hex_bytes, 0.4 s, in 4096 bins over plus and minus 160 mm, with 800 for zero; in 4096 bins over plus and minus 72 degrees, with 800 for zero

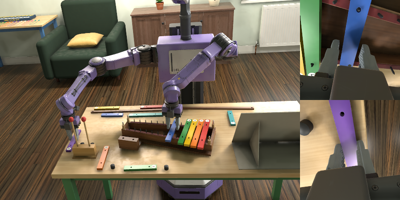R -481 895 1285, 0 100 0, -100 0 7, 25. L 51 843 1250, 0 100 0, -95 0 31, 38. Base. Camera 913, -4 48 88, 100 8 0

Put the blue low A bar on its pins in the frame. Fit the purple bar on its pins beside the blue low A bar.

7837354218037FE773D1E7DE4D562D80080080098D800800800
